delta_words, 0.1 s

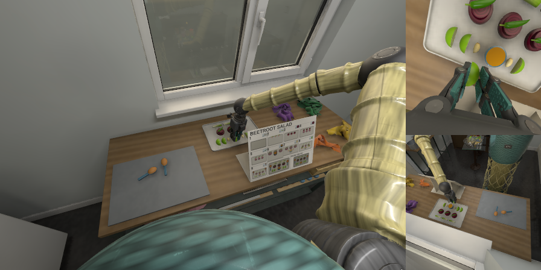R 202 724 639, 0 100 -1, 92 0 39, 21. Base. Head -15 48. Camera 820, 0 74 67, 100 0 0

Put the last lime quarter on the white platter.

R right 44 away 29 cw 3 close 6 B500500500
